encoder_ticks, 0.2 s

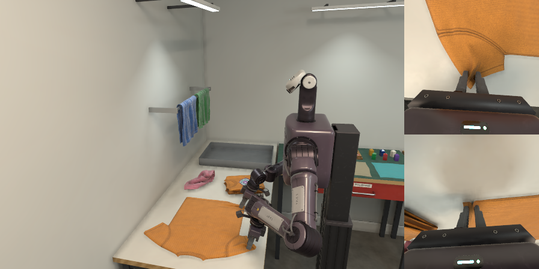R joints -18 39 -38 126 11 -71 42, 348 -146 817, 43 0 -90, 0 100 0, 13. L joints -6 56 -40 132 -59 -64 119, 268 180 816, 26 0 -97, 0 -100 0, 18. Torso joints 774. Base. Camera 151 1306 1713, 26 -92 -31, -96 -26 -4
1846,2491,1614,3486,2174,1242,2522,13,1984,2688,1594,3553,1373,1318,3406,18,774,0,0,2048

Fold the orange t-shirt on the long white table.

1858,2493,1597,3481,2184,1240,2525,8,1984,2683,1595,3548,1370,1316,3405,12,773,0,0,2048
